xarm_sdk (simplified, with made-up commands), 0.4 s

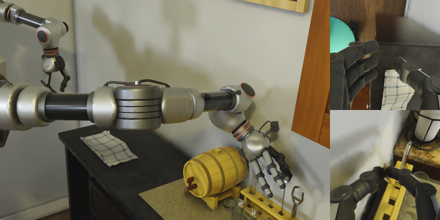R 711 -662 1096, 35 -74 -57, -91 -42 0, 0, tips 0 -10 145, 23 90 139, 0 8 147, -23 90 139. L 426 291 1079, 9 0 -100, 100 0 9, 19, tips 0 19 145, 23 -18 147, 0 -18 146, -23 -18 146. Base. Camera -109 -1244 1685, 53 75 -40, 83 -56 4
right.set_servo_cartesian([710.9, -662.2, 1096.4, 180.0, -55.1, -65.0])
right.set_gripper_position(3)
right.move_thumb(0.0, -9.7, 145.0)
right.move_index(23.0, 89.6, 139.1)
right.move_middle(0.0, 8.5, 146.9)
right.move_ring(-23.0, 90.0, 138.9)
left.set_servo_cartesian([426.4, 290.6, 1078.7, 175.0, 0.1, 90.1])
left.set_gripper_position(127)
left.move_thumb(0.0, 19.1, 144.6)
left.move_index(23.0, -17.7, 146.7)
left.move_middle(0.0, -17.5, 146.3)
left.move_ring(-23.0, -17.7, 146.4)
base.move(0.0, 0.0, 0.0)

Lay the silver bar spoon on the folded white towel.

right.set_servo_cartesian([710.5, -662.1, 1111.4, 180.1, -55.0, -65.1])
right.set_gripper_position(0)
right.move_thumb(0.0, -3.3, 142.4)
right.move_index(23.0, 82.9, 142.5)
right.move_middle(0.0, -1.5, 142.6)
right.move_ring(-23.0, 83.0, 142.6)
left.set_gripper_position(128)
left.move_thumb(0.0, 18.7, 144.5)
left.move_index(23.0, -17.8, 146.6)
left.move_middle(0.0, -17.6, 146.3)
base.move(0.1, 0.0, 0.0)
